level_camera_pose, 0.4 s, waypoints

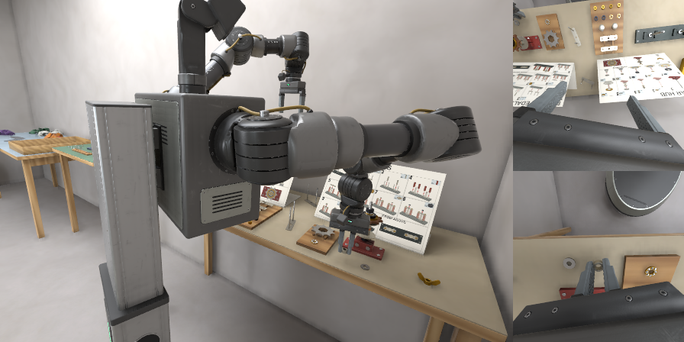R 301 439 702, 0 100 -1, -92 0 39, 16. L 150 35 1122, 0 100 0, -59 0 81, 110. Base. Camera 488, 1 27 96, 100 -5 0
R575610425500600499408500539016 L538509531500600500441500581110 B500500500

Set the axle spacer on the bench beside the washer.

R575619425500600500408500539008 L537509531
